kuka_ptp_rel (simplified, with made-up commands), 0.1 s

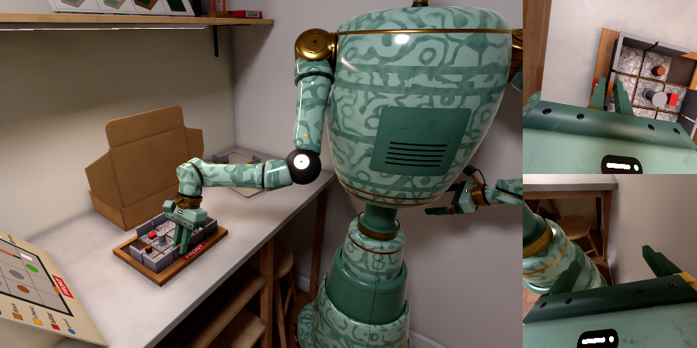R joints -61 31 -4 116 121 -28 51, 112 -198 878, 55 65 -53, 83 -48 27, 110. L joints -36 -4 87 92 45 -93 96, -247 569 866, -35 16 -92, 43 90 -1, 17. Torso joints 463. Base. Camera -834 234 1411, 88 16 -45, 17 -98 -1

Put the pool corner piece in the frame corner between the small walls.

L: PTP_REL {A1 -0.23, A2 -0.27, A3 0.76, A4 2.07, A5 1.41, A6 -2.57, A7 0.93}
